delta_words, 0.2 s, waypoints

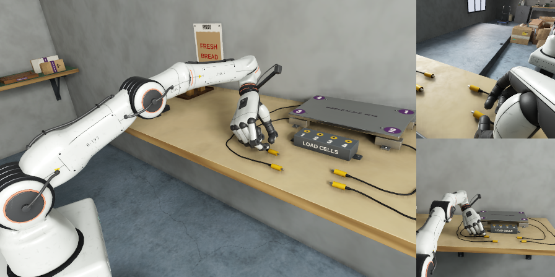R 159 453 798, 43 85 -30, -58 0 -82, 5, tips 25 47 152, 26 86 154, 9 62 102, -14 57 91, -30 56 82. Camera 475, -4 45 89, 100 9 0

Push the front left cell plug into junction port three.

R right 2 down 5 near 2 tipaway 0 open 9t500494502i498506503m500500504r500500503l500500503
